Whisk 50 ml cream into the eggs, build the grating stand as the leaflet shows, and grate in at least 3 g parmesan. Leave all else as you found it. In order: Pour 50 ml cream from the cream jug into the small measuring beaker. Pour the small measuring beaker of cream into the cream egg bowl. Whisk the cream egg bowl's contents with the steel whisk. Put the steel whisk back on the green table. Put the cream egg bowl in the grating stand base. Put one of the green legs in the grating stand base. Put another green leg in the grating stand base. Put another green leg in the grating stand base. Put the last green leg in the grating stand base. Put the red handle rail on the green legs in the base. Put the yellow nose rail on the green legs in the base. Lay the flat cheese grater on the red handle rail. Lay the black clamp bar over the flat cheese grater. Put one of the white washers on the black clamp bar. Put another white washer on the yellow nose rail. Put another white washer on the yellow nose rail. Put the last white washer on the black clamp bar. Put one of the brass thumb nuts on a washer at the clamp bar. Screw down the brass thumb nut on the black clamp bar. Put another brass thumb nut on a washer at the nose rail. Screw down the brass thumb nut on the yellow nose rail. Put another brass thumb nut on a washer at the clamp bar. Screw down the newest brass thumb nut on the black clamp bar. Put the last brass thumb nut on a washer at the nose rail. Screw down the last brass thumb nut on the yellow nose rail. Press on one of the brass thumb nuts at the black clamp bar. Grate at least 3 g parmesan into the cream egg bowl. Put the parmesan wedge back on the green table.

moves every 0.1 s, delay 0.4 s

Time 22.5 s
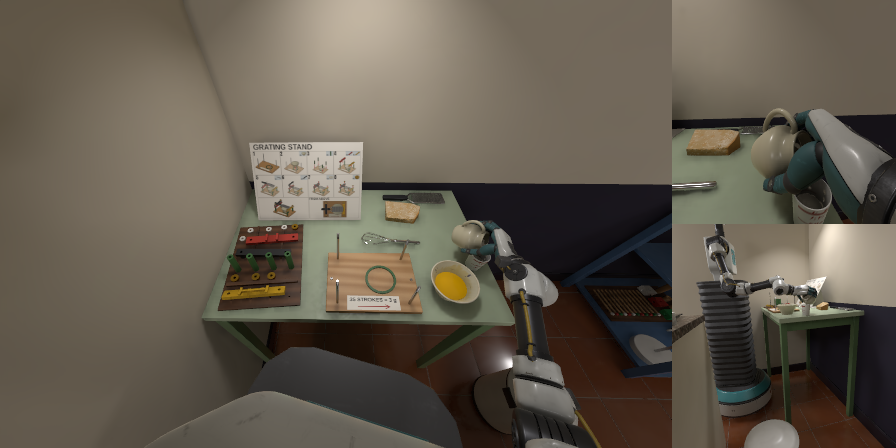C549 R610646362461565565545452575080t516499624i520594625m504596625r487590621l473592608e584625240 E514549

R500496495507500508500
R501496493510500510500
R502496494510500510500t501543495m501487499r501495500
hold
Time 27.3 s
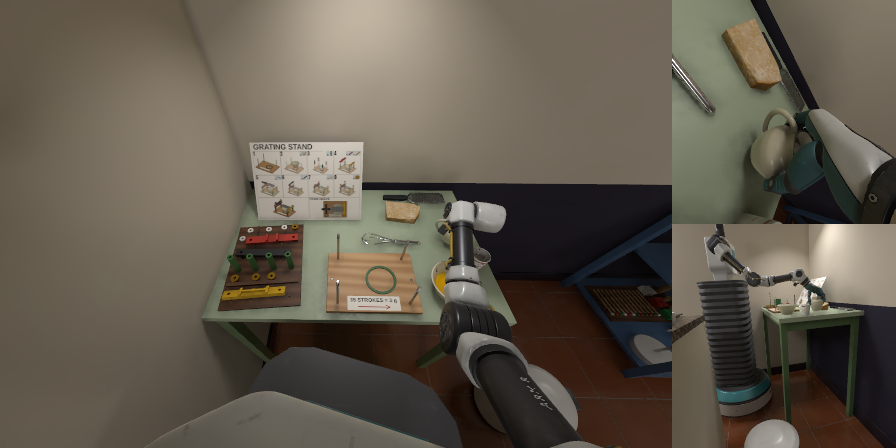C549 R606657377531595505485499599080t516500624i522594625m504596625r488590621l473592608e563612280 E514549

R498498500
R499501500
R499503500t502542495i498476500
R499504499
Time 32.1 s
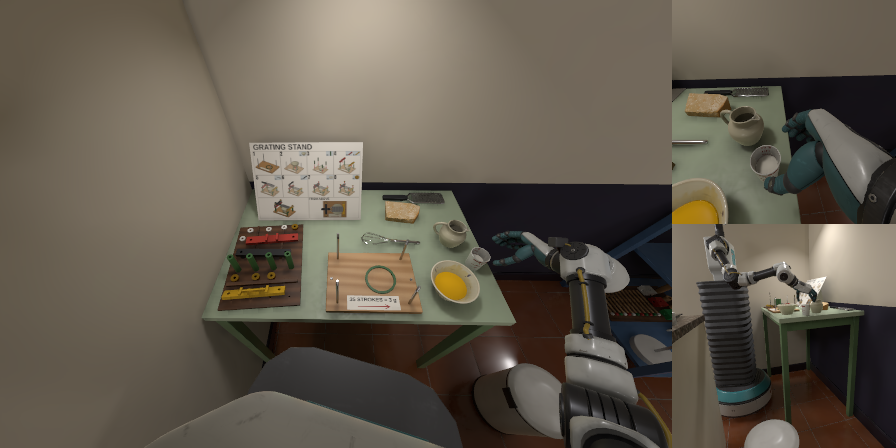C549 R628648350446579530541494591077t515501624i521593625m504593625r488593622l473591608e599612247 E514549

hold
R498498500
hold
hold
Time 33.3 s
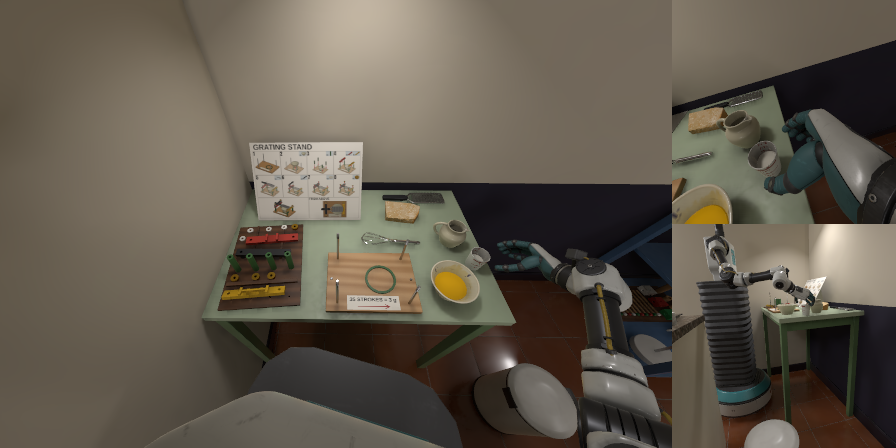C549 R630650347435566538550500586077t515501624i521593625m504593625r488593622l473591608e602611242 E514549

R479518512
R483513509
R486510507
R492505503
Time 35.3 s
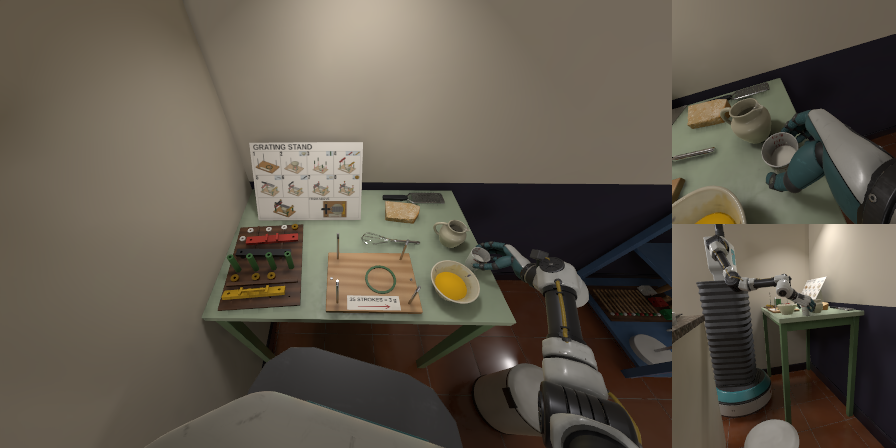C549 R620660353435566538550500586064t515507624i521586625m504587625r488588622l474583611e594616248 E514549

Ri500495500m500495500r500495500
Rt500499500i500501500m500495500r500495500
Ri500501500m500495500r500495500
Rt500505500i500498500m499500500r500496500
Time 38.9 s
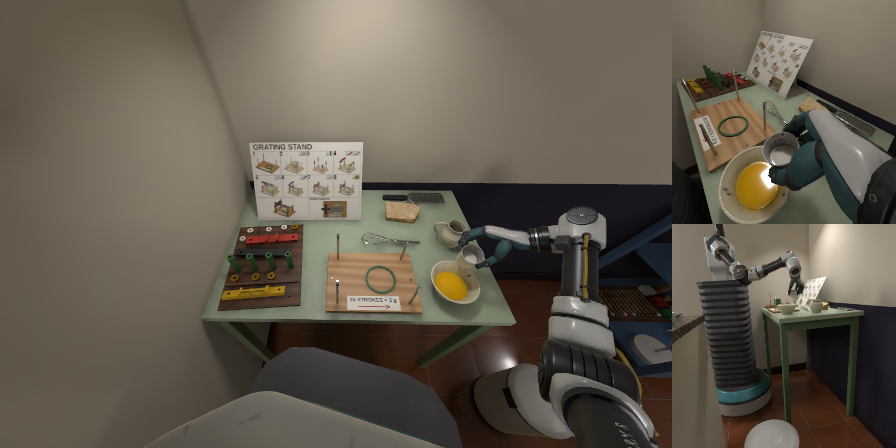C549 R597637339447582481447485584048t515515624i521578625m504578625r487573622l472590609e596607261 E514549

R495503499515502489500
R494504498517503487500
R495504497518502487500
R495504497518501488500
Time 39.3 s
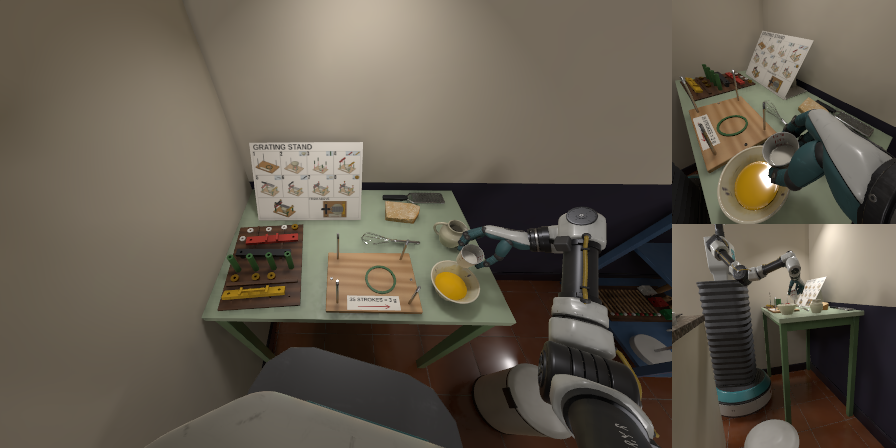C549 R597637339448584483447484583048t515515624i521578625m504578625r487573621l472590609e596608261 E514549

R496505497519500489500
R497505497519500489500
R497505496519500489500
R496504495519500489500
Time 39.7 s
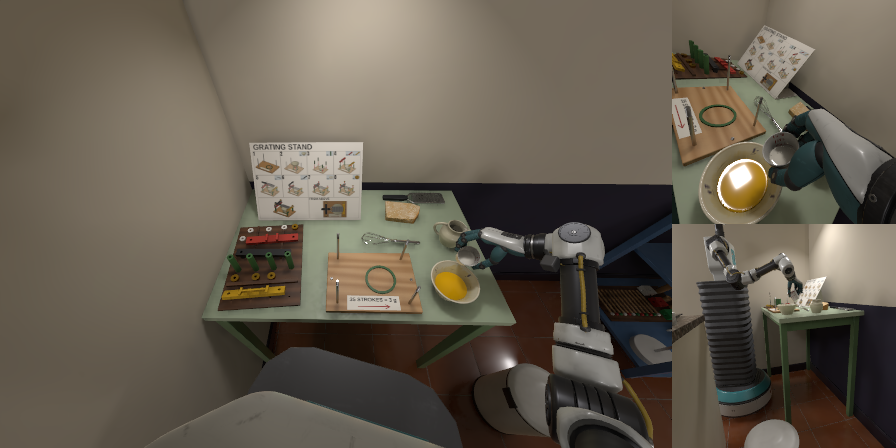C549 R596639340462593504446475580048t515515624i521578625m504578625r487572621l472590609e596613250 E514549

R496504494519500489500
R495504494519500489500
R496503495519500488500
R495504495519500488500
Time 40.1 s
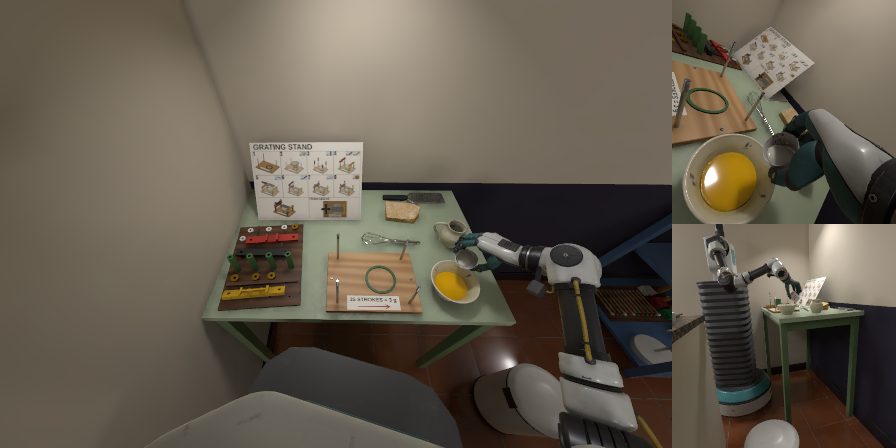C549 R596642339478593530441463572048t515515624i521578625m504578625r487572621l472590609e597617235 E514549

R496503495519500488500
R496503494518500489500
R495502494518500489500
R495503494519500489500
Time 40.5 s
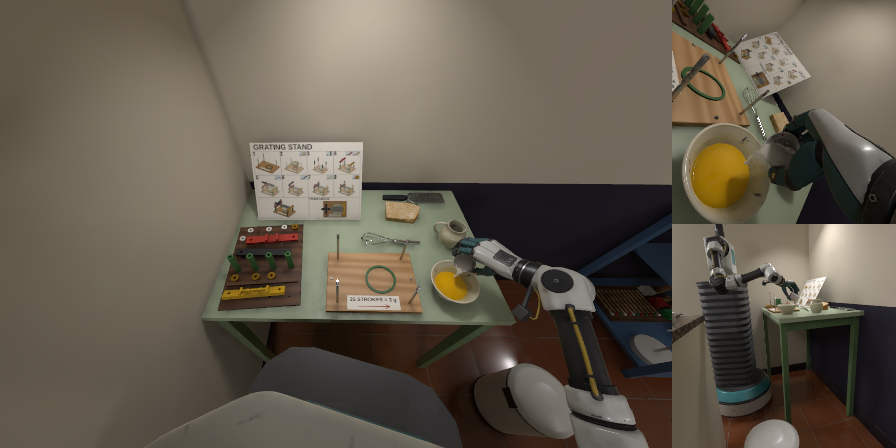C549 R595643338489586549436456563048t515515624i521578625m504578625r487572621l472590609e597618226 E514549

R495503494519500489500
R495502494518500489500
R495501494518500488500
R495501495519499488500
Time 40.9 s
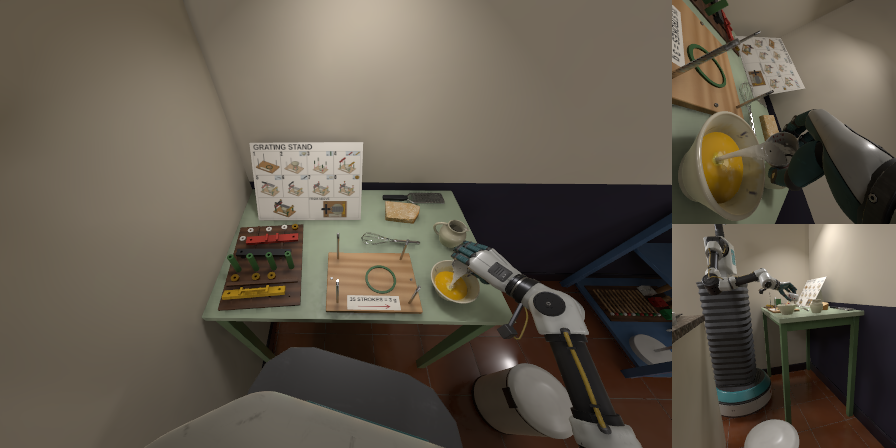C549 R594644337502570571428452550048t515515624i521578625m504578625r487572621l472590609e596618214 E514549

R495502495519499489500
R496502496518499489500
R496501496515500491500
R497499499509500494500
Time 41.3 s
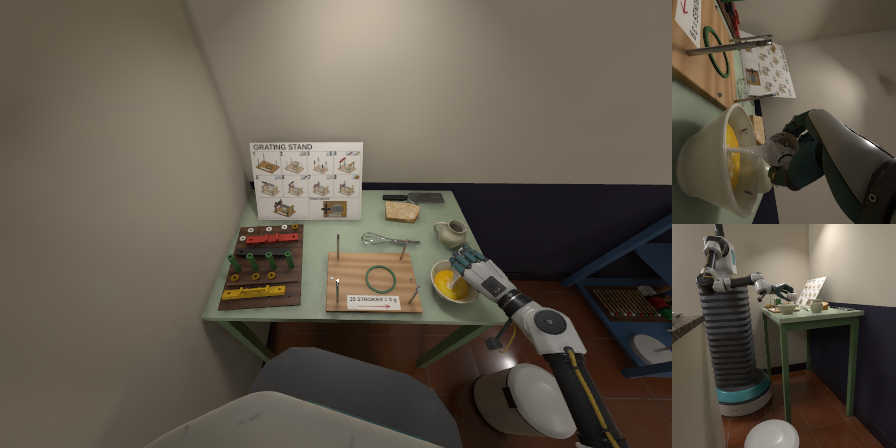C549 R593645335511551585421452539048t515515624i521578625m504578625r487572621l472590609e596617208 E514549

hold
hold
hold
hold
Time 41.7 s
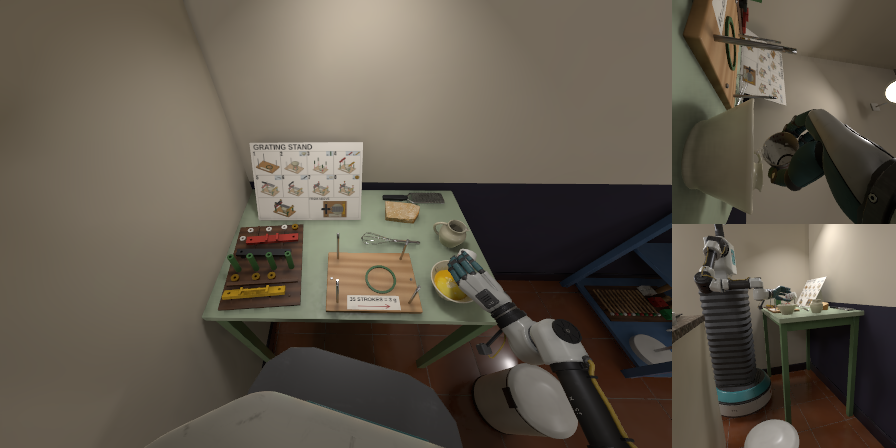C549 R592645334516533593416455530048t515515624i521578625m504578625r487572621l472590609e597616207 E514549

R499499500
hold
Rt499513499i500492500r500499500
hold
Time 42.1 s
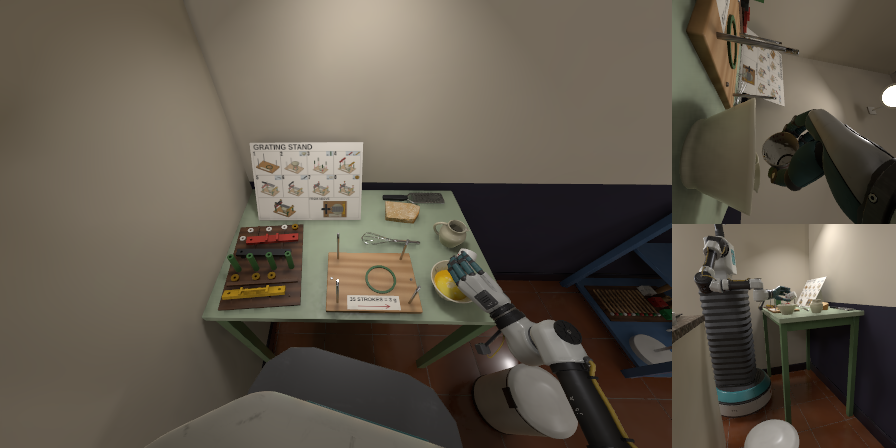C549 R592645334516531594415455529048t515515624i521578625m504578625r487572621l472590609e597616207 E514549

hold
hold
hold
R498499502
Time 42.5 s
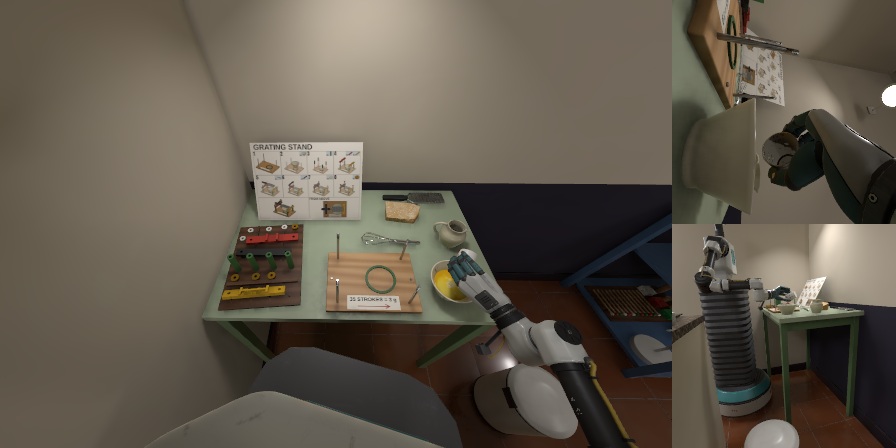C549 R592645334516531594416455529048t515515624i521578626m504578625r487573622l472590609e597616207 E514549

hold
hold
hold
R499499501
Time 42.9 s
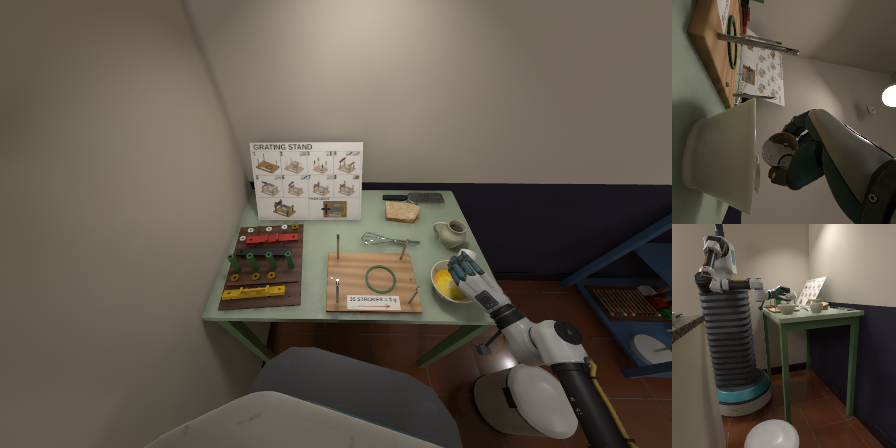C549 R592645334516531594415455529048t515515625i521577626m504578625r487573622l472590609e597616207 E514549

hold
hold
hold
hold
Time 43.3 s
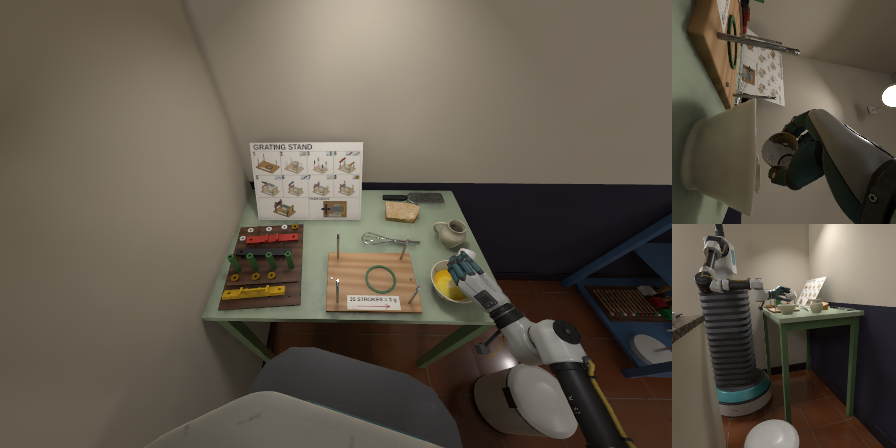C549 R592645334516531594416455529048t515515625i521577626m504578625r487573622l472590609e597616207 E514549

hold
R500497502494500504500
R501496504487500508500
R502494506482500511500
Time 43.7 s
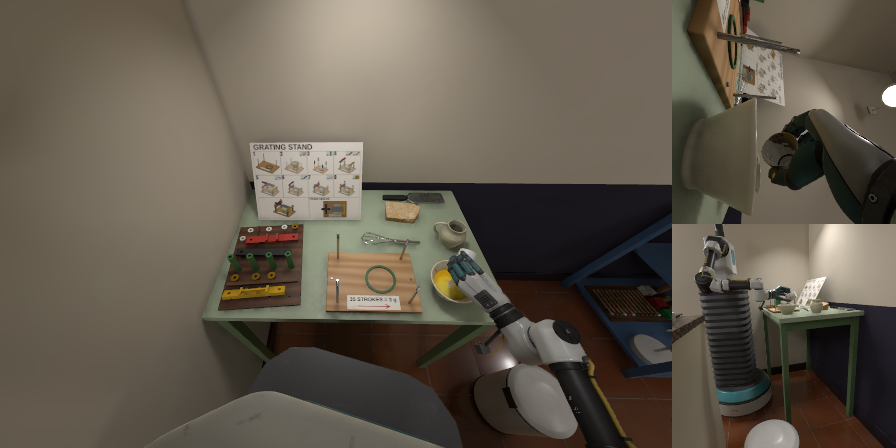C549 R592645334516531594415455529048t515515625i521577626m504578625r487573622l472590609e597616207 E514549

R502494507481500511500
R502495507481500511500
R503496507481501511500
R503497506480501512500
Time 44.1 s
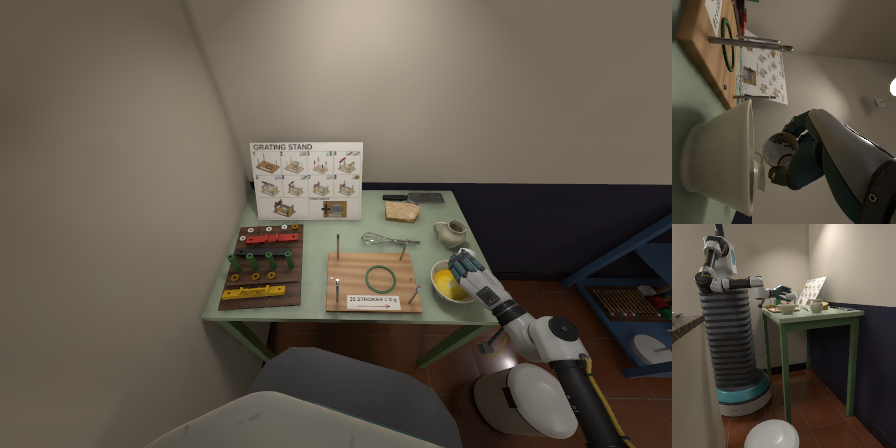C549 R593645335513541590418453534048t514515625i521577626m504578625r487573622l472590609e597616207 E514549

R503495506480501512500
R503494506481501512500
R503493506482502512500t501514498i500493499m501497500
R505492506485504513500
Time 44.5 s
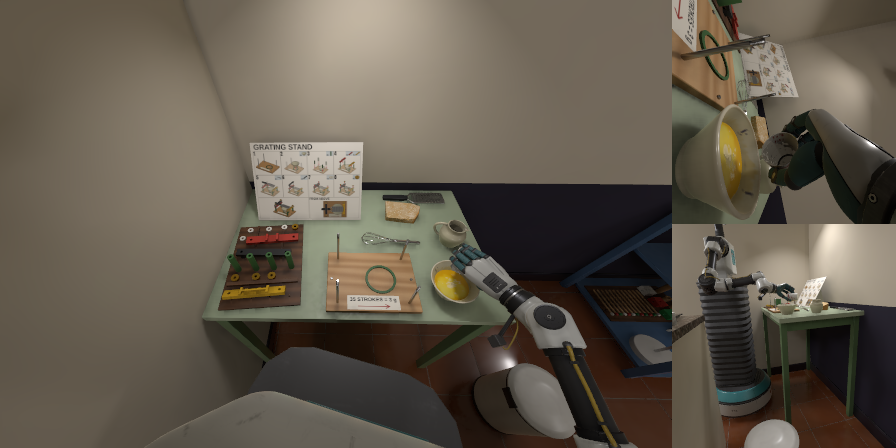C549 R594645337506563577425452545048t514515625i521577626m504578625r487573622l472590609e596618211 E514549

R507491506488508515500
R510493506490511516500
R511495507490512517500
R513496508490511516500
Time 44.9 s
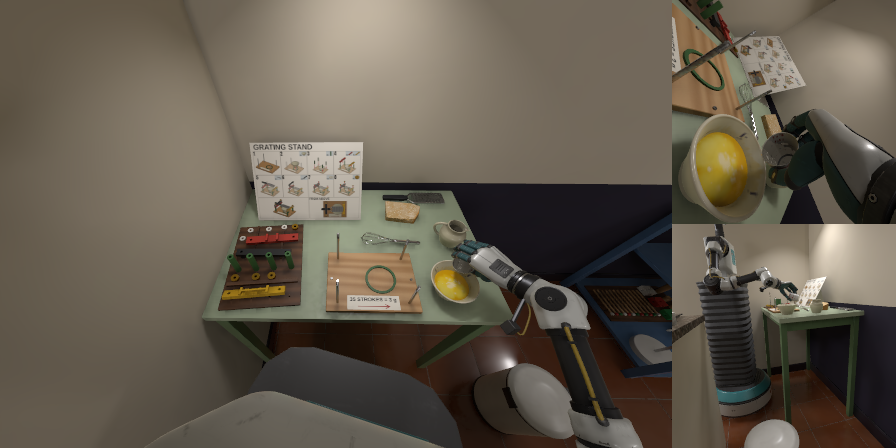C549 R595643338494581558435453559048t515515624i521578626m504578626r487573622l472590609e596618220 E514549

R514497509491511516500
R514498509491511516500
R514499509491512516500
R514500509490512516500
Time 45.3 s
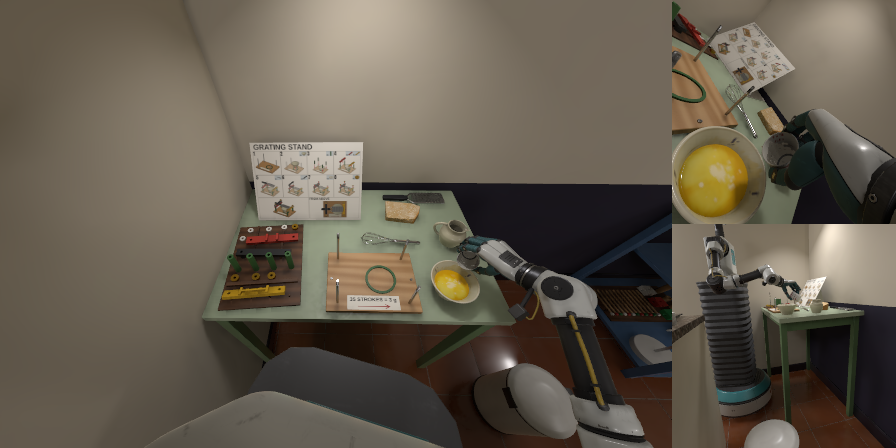C549 R599642340484586548455450574048t515515624i521578626m505578626r487573622l472590609e598617224 E514549

R514501509490512515500
R514502509491512515500
R513502509491512515500
R513504509491513516500
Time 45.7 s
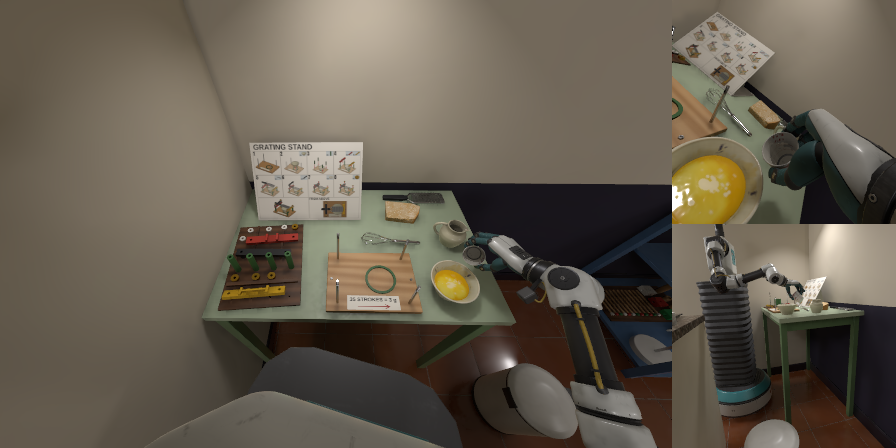C549 R604642343472587541477452585048t515515624i521578626m505578626r487573622l472590609e598617229 E514549

R513503509491513516500
R512505508491513516500
R512505508491513515500
R512506507492513515500
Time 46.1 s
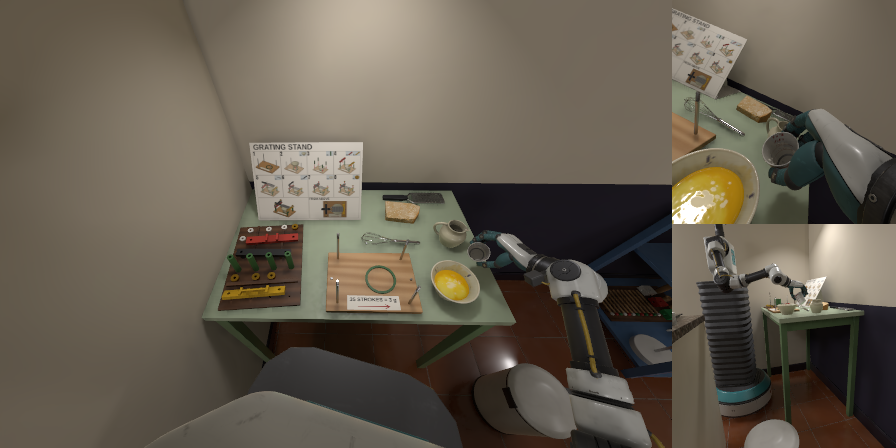C549 R609643346462585536497460591048t515515624i521578626m505578626r487573622l472590609e598617233 E514549

R511507507492513515500
R510508507492513516500t502513498m500496499
R509509506491513516500
R508510506492513516500
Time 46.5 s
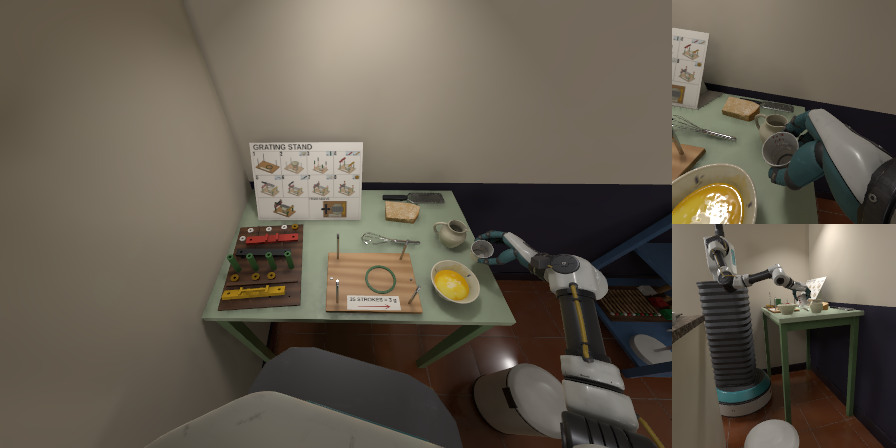C549 R614646350449579534522474594048t515515624i521578626m505578626r487573622l472590609e597616240 E514549

R507512504492512515500
R504514503494510513500
R502517501495507509500
R500518500497504505500
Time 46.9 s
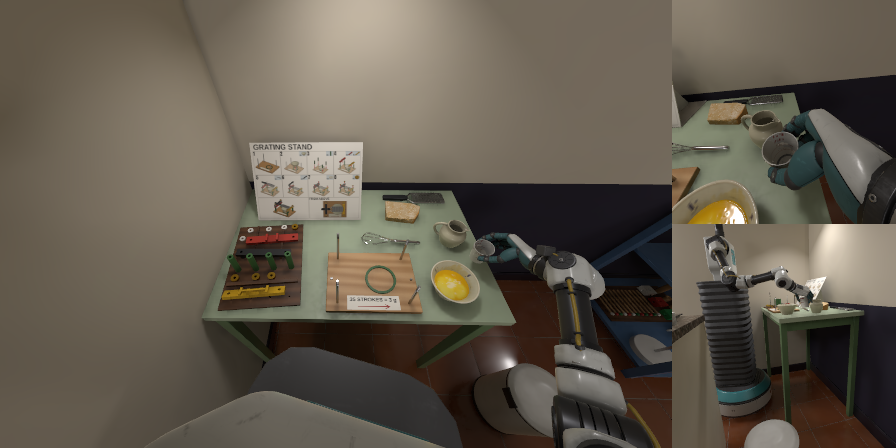C549 R617649352440572535539489591048t516515624i521578626m504578625r487573622l472590609e596616243 E514549

R499517500
R498510499
R498504499
Rt499513498
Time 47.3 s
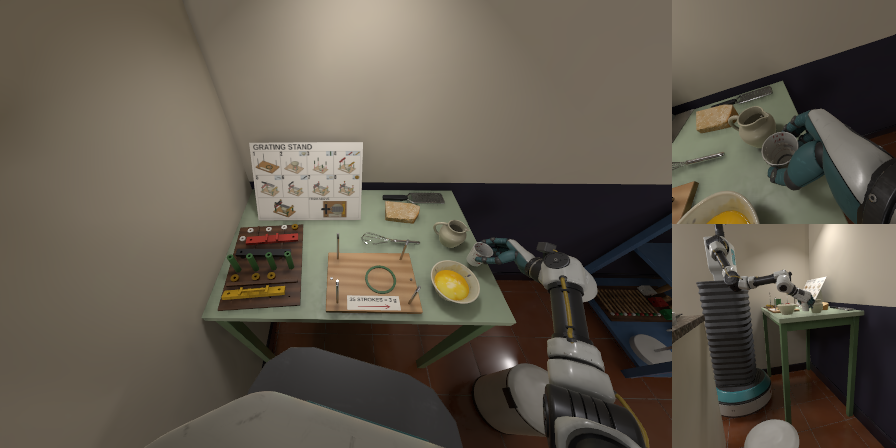C549 R619656354433564537551504586048t516515624i521578626m504578625r487573622l472590609e594616248 E514549

hold
hold
R499498499
hold
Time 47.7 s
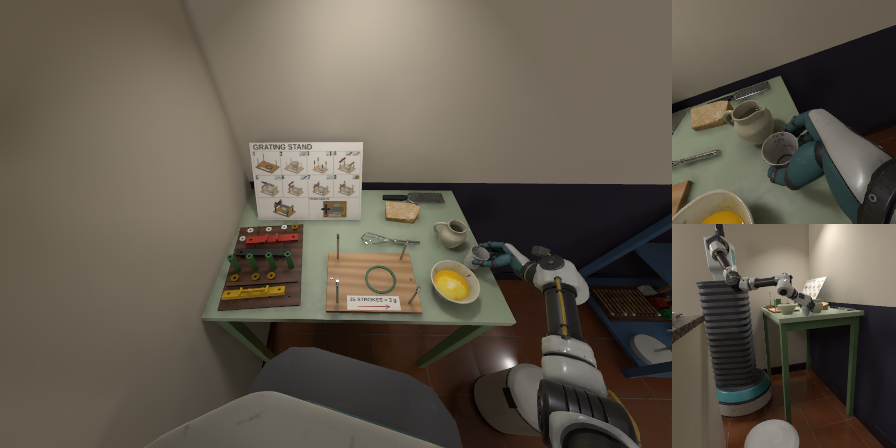C549 R619659354433564537551504586048t516515624i521578626m504578625r487573622l472590609e594616249 E514549

R499497498
hold
hold
R499498498
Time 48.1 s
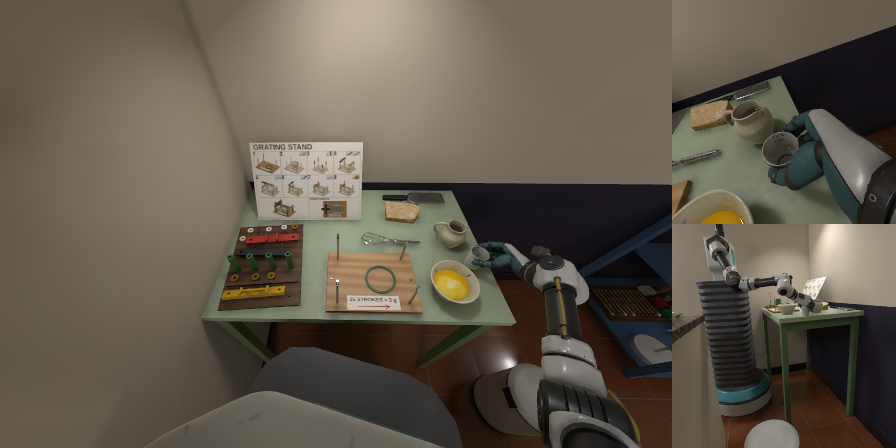C549 R619659354433564537551504586048t515515624i521578626m504578625r487573622l472590609e594616249 E514549

hold
hold
R499499500
R499501500
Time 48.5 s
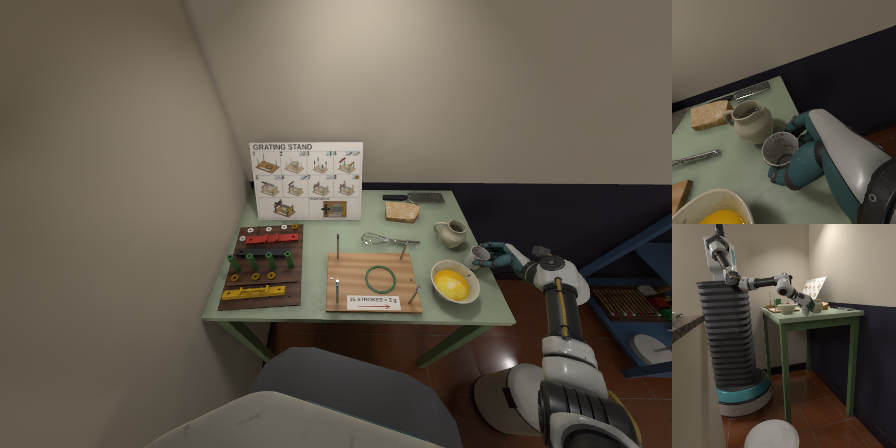C549 R619659353433564537551504586048t515515624i521578626m504578625r487573622l472590609e594616248 E514549

R498504500
R498505499
R499504499
R499497499
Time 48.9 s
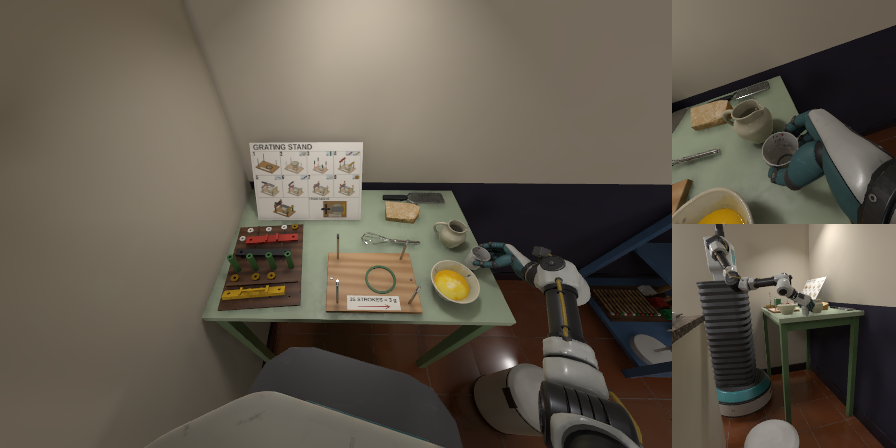C549 R619659353433564537551504586048t515515624i521578626m504578625r487573622l472590609e594616249 E514549

hold
hold
hold
hold
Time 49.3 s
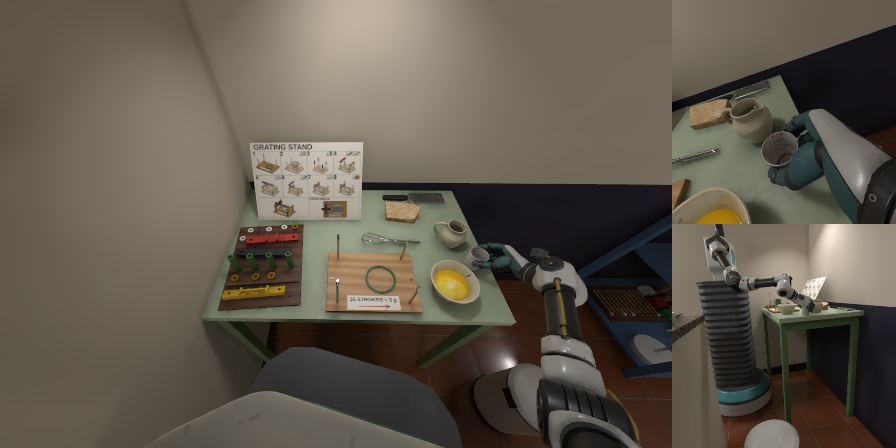C549 R620660353433564537551504586048t516515624i521578626m505578625r487573622l472590609e594616249 E514549

hold
Rt500507499i500496499m500498500r500499500
Rt500501500i500499500m500499500r500499500
R499498499t500498500i500502500m500502500r500502500l500502499
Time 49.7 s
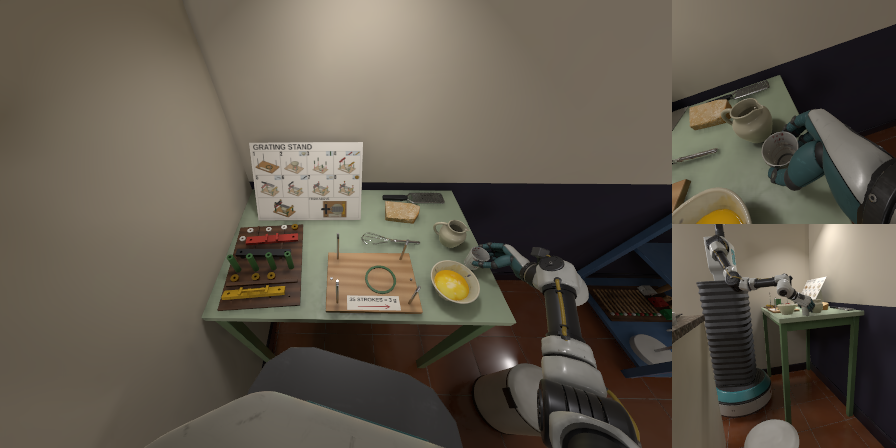C549 R619660353433564537551504586048t515515624i521578626m505578625r487573622l472590609e593616249 E514549

Rt500496500i500504500m500504500r500504500l500504499
Rt500492500i500510500m500510500r500509500l500508497
Rt500487500i500514500m500513500r500517500
Rt500490500i500510500m500510500r500516500l500505498
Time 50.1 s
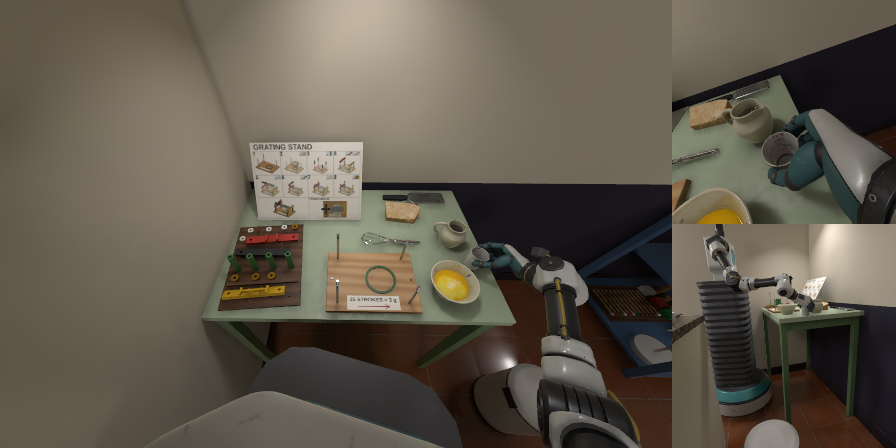C549 R619660353433564537551504586050t515514624i521578625m505578626r487573622l472590609e594616249 E514549

Rt500495500l500499500
Rl500496502
hold
hold
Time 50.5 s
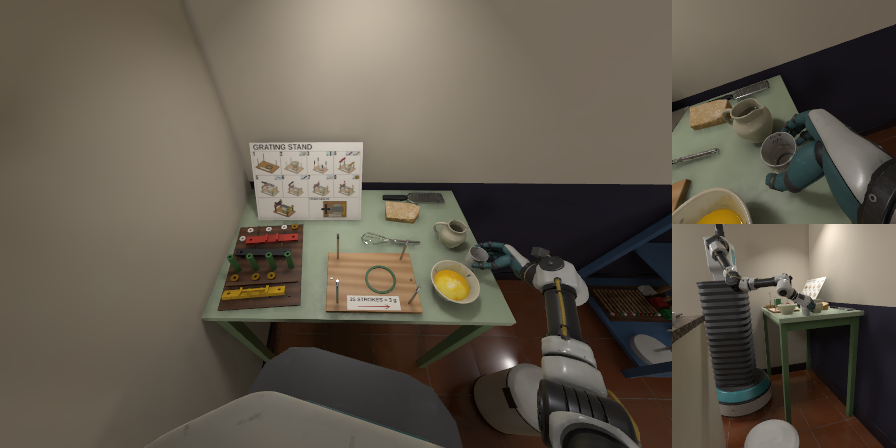C549 R619660353433564537551504586072t515504624i521590626m504590626r487586622l472597606e594616249 E514549

hold
R514483491t500511500i500490500m500490500r500490500l500492502
R528470483500499500500t500512500i500489500m500488500r500488500l500489502
R529466479502493497500t500511500i500489500m500488500r500489500l500488501
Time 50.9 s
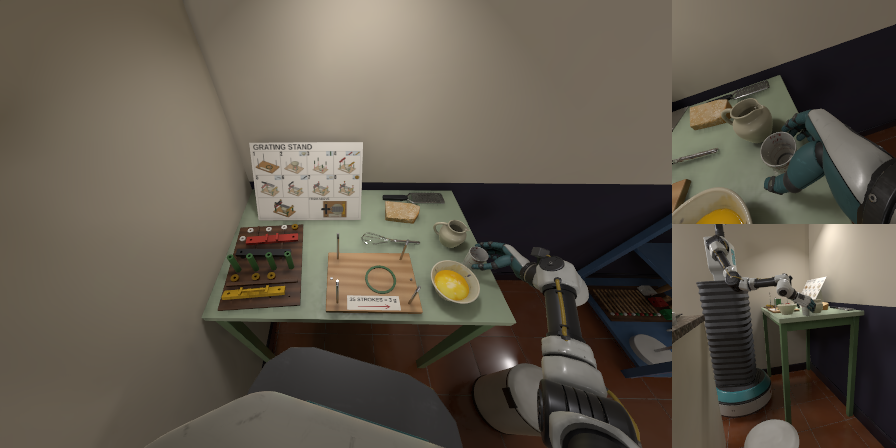C549 R619660353433564537551504586077t515501624i521592626m504593626r487593622l472594607e594616249 E514549

R515476481505487495500t500510500i500489500m500488500r500488500l500489500
R506484481507482492500t500510500i500489500m500495500r500493500l500491500
R505487477507481492500i500495500m500494500r500495500l500496500
R506488473507480491500t500503500i500497500m500496500r500496500l500498500
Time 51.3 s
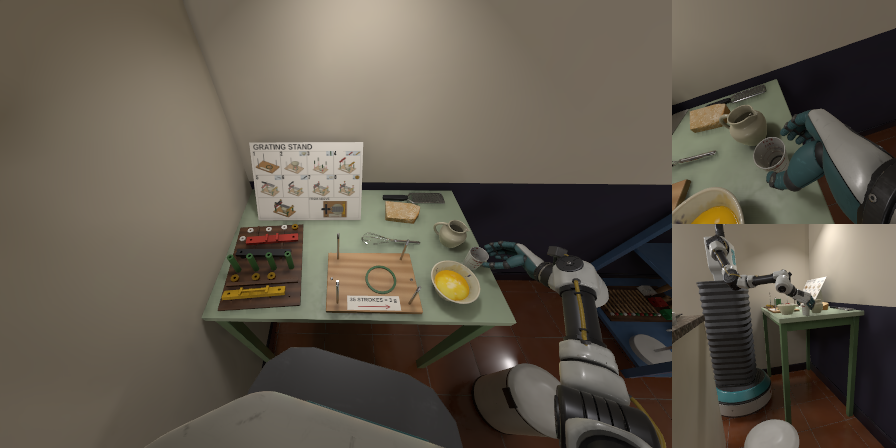C549 R626654349433565536551504586057t515511625i521583626m504583626r487583622l472584610e598614246 E514549

R507489469507480492500t500499500i500498500m500499500
R508491467507480492500t500504499i500495499m500498499
R508492466507480492500t499500500i500499500
R508492466507480492500t500501500
